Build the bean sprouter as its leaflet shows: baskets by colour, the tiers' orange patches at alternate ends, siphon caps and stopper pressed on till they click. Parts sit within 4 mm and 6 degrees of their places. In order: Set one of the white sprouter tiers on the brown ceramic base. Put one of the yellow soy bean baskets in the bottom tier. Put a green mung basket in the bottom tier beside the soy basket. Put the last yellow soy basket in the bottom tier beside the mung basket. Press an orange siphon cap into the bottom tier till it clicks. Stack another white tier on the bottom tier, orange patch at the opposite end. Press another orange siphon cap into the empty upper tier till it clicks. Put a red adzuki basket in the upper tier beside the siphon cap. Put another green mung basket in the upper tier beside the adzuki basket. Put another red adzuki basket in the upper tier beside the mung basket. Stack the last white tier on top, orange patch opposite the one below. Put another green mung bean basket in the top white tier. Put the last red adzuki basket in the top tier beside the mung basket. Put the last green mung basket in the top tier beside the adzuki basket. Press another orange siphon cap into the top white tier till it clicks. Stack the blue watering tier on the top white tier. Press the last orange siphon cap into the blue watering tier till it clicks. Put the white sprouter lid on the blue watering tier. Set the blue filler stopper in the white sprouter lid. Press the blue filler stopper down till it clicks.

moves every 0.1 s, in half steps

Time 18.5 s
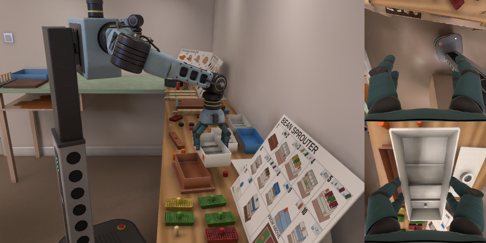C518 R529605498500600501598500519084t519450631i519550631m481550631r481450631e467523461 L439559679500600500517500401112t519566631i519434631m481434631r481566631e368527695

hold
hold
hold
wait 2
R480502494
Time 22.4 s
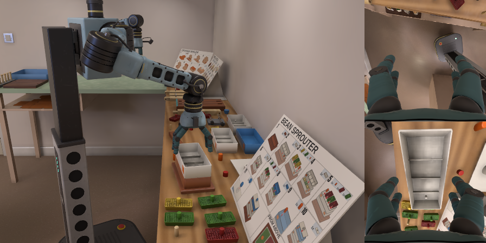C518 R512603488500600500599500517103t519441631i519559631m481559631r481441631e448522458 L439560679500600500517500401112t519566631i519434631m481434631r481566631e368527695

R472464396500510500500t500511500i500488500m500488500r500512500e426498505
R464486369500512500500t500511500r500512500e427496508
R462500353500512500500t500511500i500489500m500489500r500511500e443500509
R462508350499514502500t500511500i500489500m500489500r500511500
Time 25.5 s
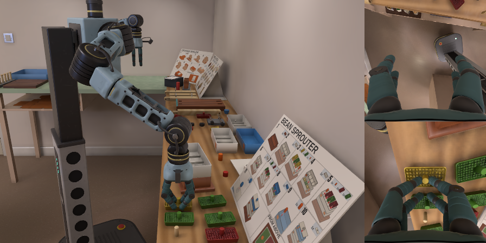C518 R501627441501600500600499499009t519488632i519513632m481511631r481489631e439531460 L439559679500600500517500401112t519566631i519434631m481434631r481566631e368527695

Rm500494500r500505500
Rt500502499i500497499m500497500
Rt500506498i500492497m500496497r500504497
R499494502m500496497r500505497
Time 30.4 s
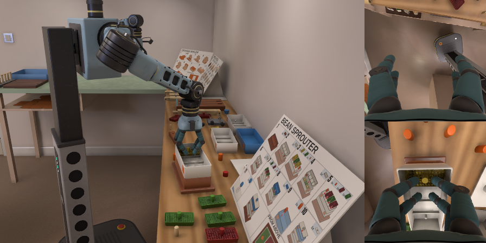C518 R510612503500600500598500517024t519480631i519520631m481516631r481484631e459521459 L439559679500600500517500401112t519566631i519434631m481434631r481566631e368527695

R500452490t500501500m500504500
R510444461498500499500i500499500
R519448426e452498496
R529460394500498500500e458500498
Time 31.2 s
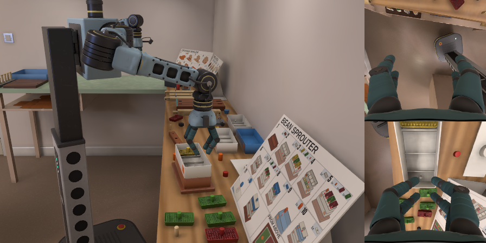C518 R519599475500600500598500519022t519481631i519519631m481519631r481481631e448521458 L439559679500600500517500401112t519566631i519434631m481434631r481566631e368527695

R537486368498496499500e519504501
R535512374e538506502
R533542384498496499500e548512504
R524580415e556518507
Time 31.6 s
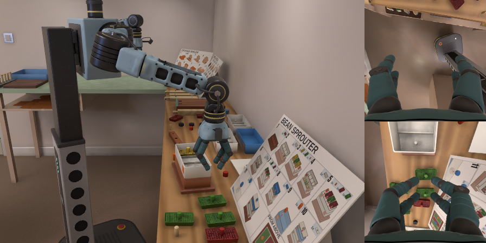C518 R526602450500600501598500522022t519481631i519519631m481519631r481481631e453522459 L439559679500600500517500401112t519566631i519434631m481434631r481566631e368527695

R516604448497496498500
R507600476
R501580488
R498546496
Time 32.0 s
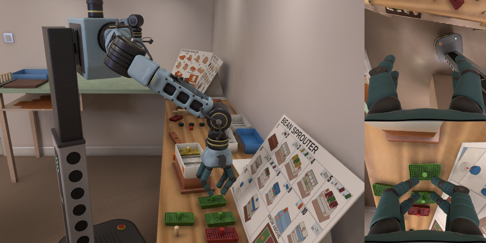C518 R528619445500600501597500523022t519481631i519519631m481519631r481481631e463525461 L439559679500600500517500401112t519566631i519434631m481434631r481566631e368527695

hold
hold
hold
hold
hold
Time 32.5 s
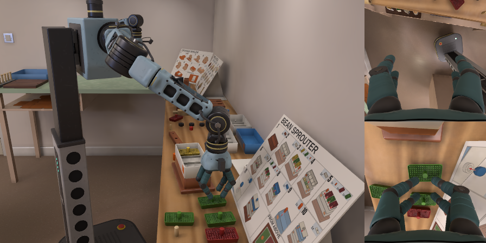C518 R528620445501600500597499523022t519481631i519519631m481519631r481481631e464525461 L439559679500600500517500401112t519566631i519434631m481434631r481566631e368527695

hold
hold
hold
hold
R496498502
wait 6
R498512499
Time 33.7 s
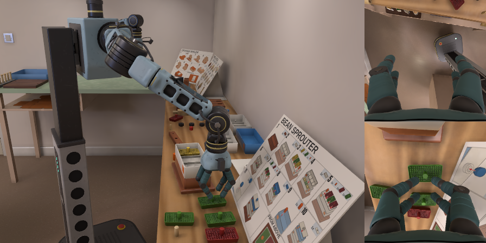C518 R528620446501600500597499523022t519481631i519519631m481519631r481481631e464525461 L439559679500600500517500401112t519566631i519434631m481434631r481566631e368527695

R498526499499498502500
R499534502
R499534502t500504500i500495500m500496500r500504500e530500509
R497522501500500500500e524494507
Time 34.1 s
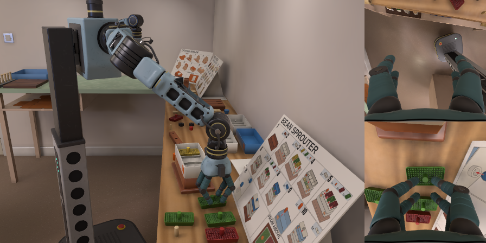C518 R528626446500600500597500524020t519482631i519518631m481518631r481482631e468526462 L439559679500600500517500401112t519566631i519434631m481434631r481566631e368527695

Rt500504500i500495500e512496503
Rt500504500i500495500m500496500r500504500
Rt500504500i500495500m500496500r500504500
Rt500504500i500495500m500496500
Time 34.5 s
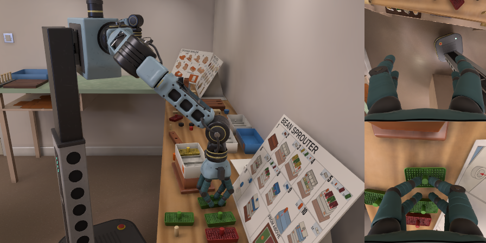C518 R528627446500600500597500524010t519487631i519513631m481514631r481486631e470525463 L439559679500600500517500401112t519566631i519434631m481434631r481566631e368527695

Rt500499500i500500499m500496500r500504500
Rt500499500m500496501r500504501
Ri500500499m500496500
Rm500496500r500504500
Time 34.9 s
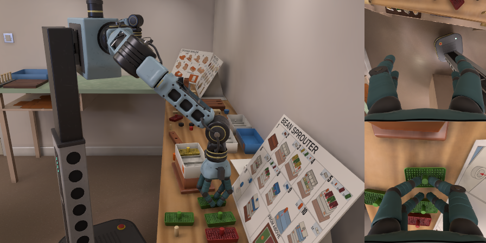C518 R528627446500600500597500524011t519486631i519514631m481509631r481490631e470525463 L439559679500600500517500401112t519566631i519434631m481434631r481566631e368527695

Rm500495500r500505500
Rt500503499i500496499m500497499r500504498
Rt500507497i500491496m500492496r500508496
Rt500508497i500489496m500490495r500510495
R497496501
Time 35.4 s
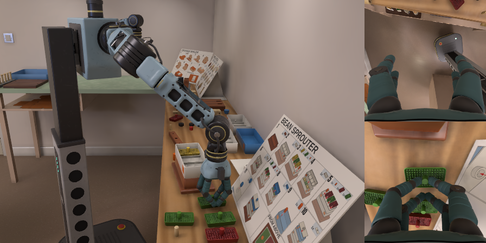C518 R528627446500600500597500524008t519488630i519512630m481506630r481494630e470525463 L439559679500600500517500401112t519566631i519434631m481434631r481566631e368527695

R499474502
R499444502i500490496
R497414501
R496394499
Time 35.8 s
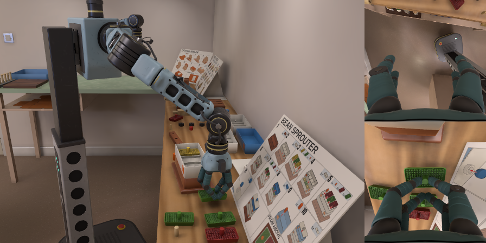C518 R528619446500600500597500524008t519488630i519512631m481506630r481494630e465524461 L439559679500600500517500401112t519566631i519434631m481434631r481566631e368527695

R495386504
R493388514
R482414551502502501500e451488493
R467442591e448490494
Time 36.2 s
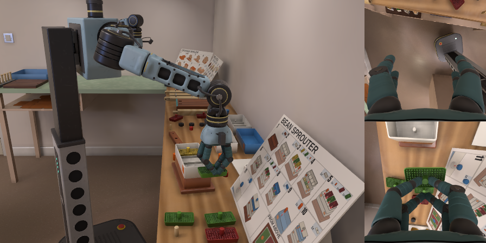C518 R527600449500600500597500524008t519488630i519512631m481506630r481494630e455520459 L439559679500600501517500401112t519566631i519434631m481434631r481566631e368527695

R457466623502504501500e450490495
R451478636e458490498
R450482640502506501500e470492501
R451486636e478494500
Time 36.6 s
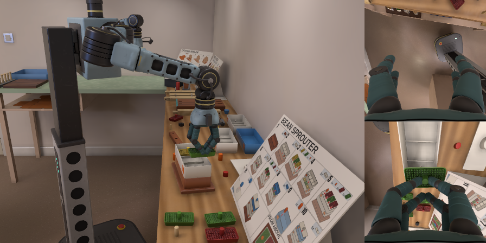C518 R519595471500600499598500522008t519488630i519512631m481506630r481494630e447518458 L439559679500600501517500401112t519566631i519434631m481434631r481566631e368527695

R458496619502504501500
R466508596502504501500
R476528564
R485540536
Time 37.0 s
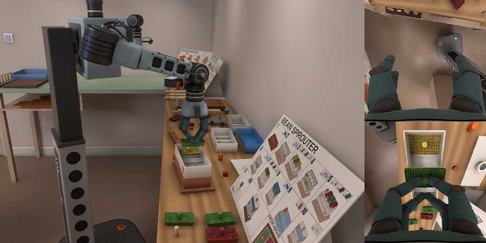C518 R513597489500600499598500519008t519488630i519512631m481506630r481494630e447517458 L439559679500600500517500401112t519566631i519434631m481434631r481566631e368527695

R492534516
hold
hold
hold
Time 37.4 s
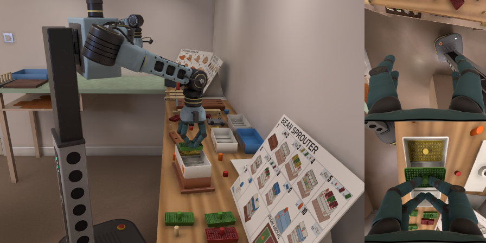C518 R512601491500600500598500519008t519488630i519512631m481506630r481494630e449517458 L439559679500600500517500401112t519566631i519434631m481434631r481566631e368527695

hold
hold
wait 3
R498522499
R498544499e516510499
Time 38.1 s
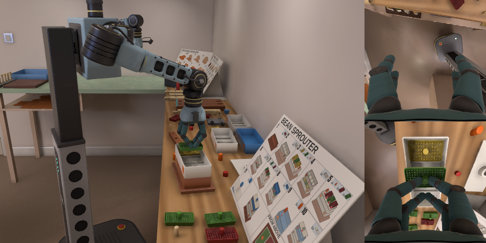C518 R512602491500600500598500519008t519488630i519512631m481506630r481494630e450518458 L439559679500600500517500401112t519566631i519434631m481434631r481566631e368527695

R498554499501502498500
R500546500
R498536499
R497528501
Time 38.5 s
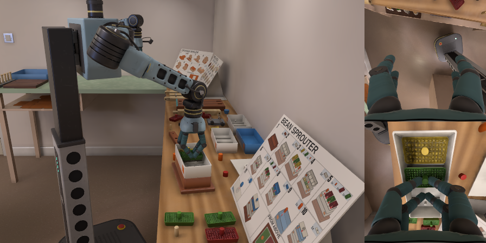C518 R512611491500600500598500518008t519488630i519512631m481506630r481494630e453519459 L439559679500600500517500401112t519566631i519434631m481434631r481566631e368527695

R497518501500500500500
hold
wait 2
Rt500504499i500492497m500493497r500507497
R498496499t500501500i500497499m500498499r500502499
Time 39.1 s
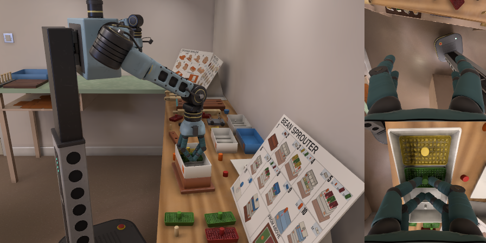C518 R512613491500600500598500518008t519488630i519512631m481506630r481494630e455519459 L439559679500600500517500401112t519566631i519434631m481434631r481566631e368527695

Rt500499500i500501500m500501500r500499500
Rt500497500i500503500m500503500r500497500
Rt500495500i500505500m500505500r500495500
R497494501t500492500i500508500m500511500r500490500
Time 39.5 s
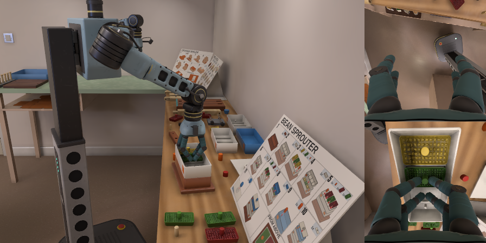C518 R512613491500600500598500518014t519485631i519515631m481508631r481491631e454519459 L439559679500600500517500401112t519566631i519434631m481434631r481566631e368527695

R497470501t500496500i500505500r500490500
R499442502i500502500m500508500
R501418513e470496499
R506410531500504500500e485502497
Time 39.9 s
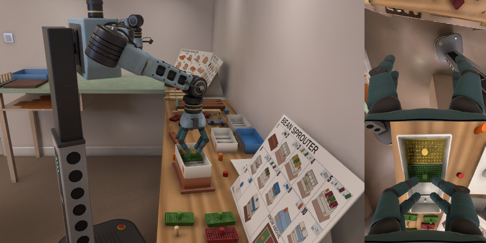C518 R512604492500600500598500518022t519481631i519519631m481518631r481482631e451518458 L439559679500600500517500401112t519566631i519434631m481434631r481566631e368527695

R519438571500518500500
R531476611500534500500
R541504639500546500500
R542514647500550500500
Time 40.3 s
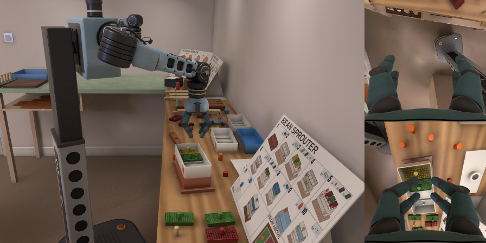C518 R516597505500600500600500505022t519481631i519519631m481519631r481481631e462520460 L439559679500600501517500401112t519566631i519434631m481434631r481566631e368527695

R543516650502550501500
R540514651503552499500
R539514652501552498500
R539514652501552498500
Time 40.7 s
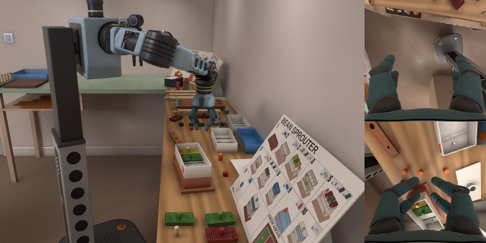C518 R524600535499600499595500470022t519481631i519519631m481519631r481481631e488521472 L439559679500600501517501401112t519566631i519434631m481434631r481566631e368526695

R539516652501550498500
R542516652502550497500e602508628
R542516652502552497500
R543514650502552497500
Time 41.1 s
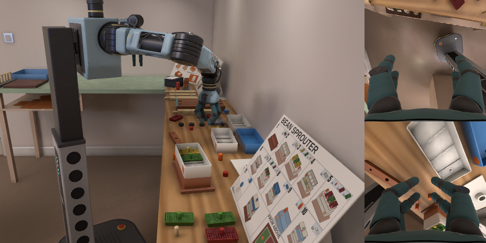C518 R532604562499600499581500442022t519481631i519519631m481519631r481481631e507523495 L439560679500600501517501401112t519566631i519434631m481434631r481566631e367527695

R540514651502552497500
R539514648502550497500
R538516640502548497500
R532520624504544498500
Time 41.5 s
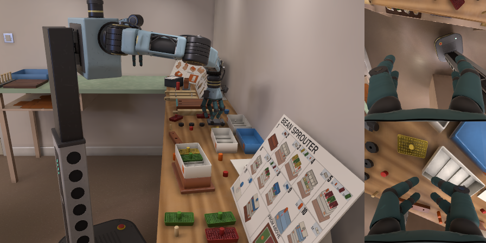C518 R539606588499600499560499420022t519481631i519519631m481519631r481481631e515527520 L439559679500600501517500401112t519566631i519434631m481434631r481566631e367527695

R524536592504536498500e498526605
R517552560502530497500
R510562528502526497500
R505562511502524497500
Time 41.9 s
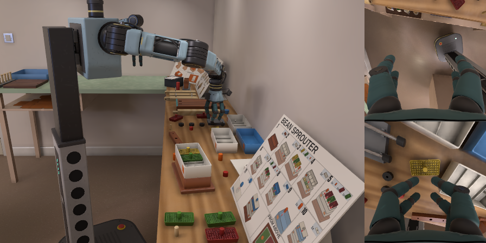C518 R542615602499600499542500409022t519481631i519519631m481519631r481481631e513532536 L439560680500600500517500401112t519566631i519434631m481434631r481566631e367526695

R501544498
R501522496501508498500
R499506497
hold
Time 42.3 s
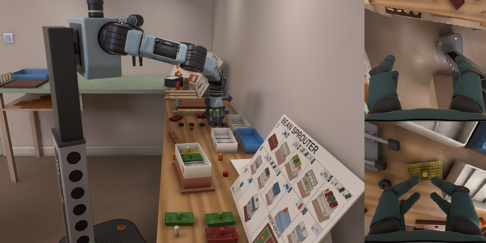C518 R542620602500600500535500406022t519481631i519519631m481519631r481481631e513536538 L439559679500600500517500401112t519566631i519434631m481434631r481566631e367526695

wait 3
R501500496
hold
R501500496
R499498494
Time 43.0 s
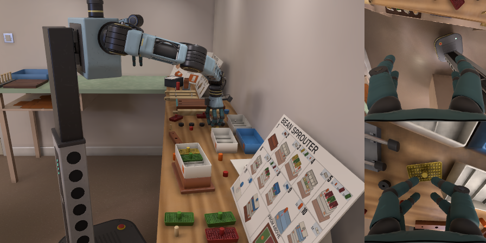C518 R542621602500600500535500406022t519481631i519519631m481519631r481481631e512536538 L439560679500600500517500401112t519566631i519434631m481434631r481566631e367526695

hold
hold
hold
hold
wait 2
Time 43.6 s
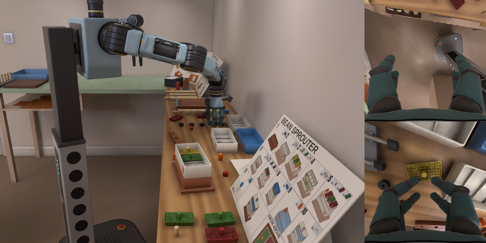C518 R542620602500600500535500406022t519481631i519519631m481519631r481481631e513536537 L439560679500600500517500401112t519566631i519434631m481434631r481566631e367526695

R503508499500488500500
R504518501500478500500
R503530499501480498500
R501536498t500504500i500496500m500496500r500504500
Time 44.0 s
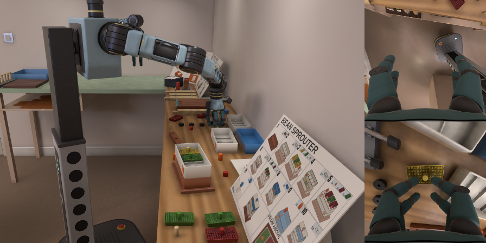C518 R543624602500600500544500410022t519481631i519519631m481519631r481481631e512537539 L439560679500600500517500401112t519566631i519434631m481434631r481566631e367526695

R499528497
Rt500504500i500496500
Rt500504500i500496500m500496500r500504500
Rt500504500i500496500m500496500r500504500
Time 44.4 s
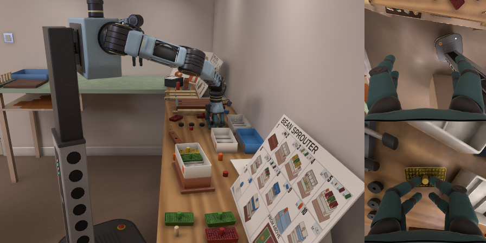C518 R543627602500600500545500411012t519486631i519514631m481514631r481486631e511539540 L439560679500600500517500401112t519566631i519434631m481434631r481566631e367526695

R499498497500500500500t500504500i500496500m500496500
Ri500498500m500496500r500504500
Rt500499500i500501500m500496500r500504500
Rm500496501
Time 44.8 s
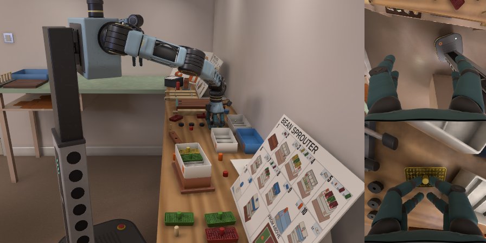C518 R543627602500600500545500411011t519487631i519514631m481510631r481490631e511539540 L439560679500600500517500401112t519566631i519434631m481434631r481566631e367526695

R499500497m500496501r500504501
Rm500495500r500504500
Rr500504500
Rt500503499i500495499m500496498r500503498
Rt500507498i500490497m500491496r500508496
Rt500505500i500495500m500498500r500503500
Rt500502499i500497499m500496498r500504499
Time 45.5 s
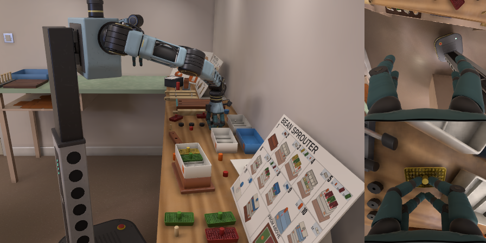C518 R543627602500600500545500411009t519488631i519513631m481506632r481493631e511540540 L439560679500600500517500401112t519566631i519434631m481434631r481566631e367526695

Rt500504498i500492497m500491496r500509497
Rt500506497i500489495m500488494r500511495
R499494497500498500500t500507497i500489495m500488494r500512494
R498472499500492500500
R498442496500486500500i500490496
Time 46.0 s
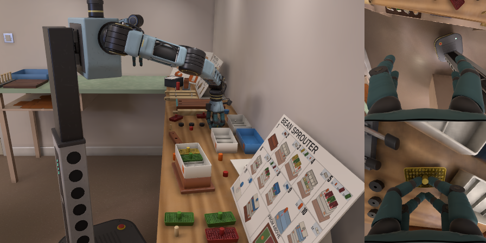C518 R543624602500600500547500412008t519488631i519512631m481506631r481494631e511539540 L439560679500600500517500401112t519566631i519434631m481434631r481566631e367526695

R497414491500480500500r500511495e518452471
R496398478500474500500e520442460
R494402448499470502500
R494418416499468502500
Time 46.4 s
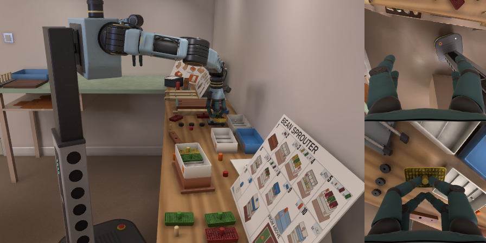C518 R543610599501600500559499419008t519488631i519512631m481506631r481494631e515529531 L439560680500600500517500401112t519566631i519434631m481434631r481566631e367527695

R492446383499466502500
R491468361499466502500
R487480348499464502500
R485484345499462502500
